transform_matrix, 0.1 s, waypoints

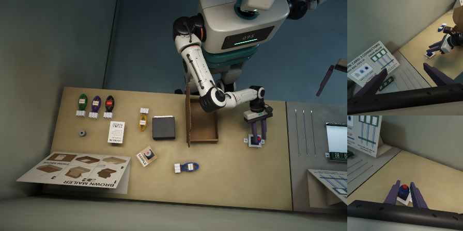R 525 57 89, 78 4 -63, 5 -100 0, 36. L 461 342 319, 65 -42 -64, -69 -68 -26, 128. Base. Camera 601 -433 1256, -25 7 -96, 25 97 1
right matrix: 0.628 0.045 0.777 0.525 0.028 -0.999 0.036 0.057 0.778 -0.001 -0.629 0.089; gripper: 0.036
left matrix: 0.322 -0.690 0.649 0.461 -0.610 -0.675 -0.415 0.342 0.724 -0.262 -0.638 0.319; gripper: 0.128
base: 0.000 0.000 0.000

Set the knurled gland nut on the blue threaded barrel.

right matrix: 0.631 0.045 0.775 0.524 0.029 -0.999 0.035 0.056 0.775 0.000 -0.632 0.100; gripper: 0.043
left matrix: 0.322 -0.690 0.649 0.461 -0.610 -0.675 -0.415 0.342 0.724 -0.262 -0.638 0.320
